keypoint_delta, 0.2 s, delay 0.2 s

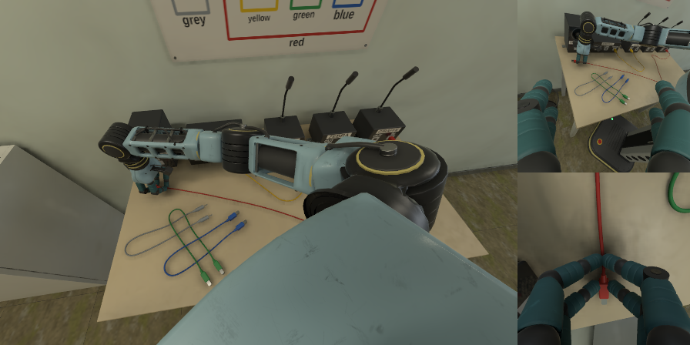R -333 560 320, 0 100 0, -17 0 -99, 0, tips 19 -8 128, 19 5 127, -19 12 129, -19 -12 130. L -401 217 -87, 36 49 79, 92 -31 -23, 112, tips 19 66 131, 19 -66 131, -19 -66 131, -19 66 131. Base. Head -45 56. Camera 578, 0 83 56, 100 0 0

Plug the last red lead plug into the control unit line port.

R497498484t500507497i500488494m500482491r500519491 L500500500500500500500500500 B500500500
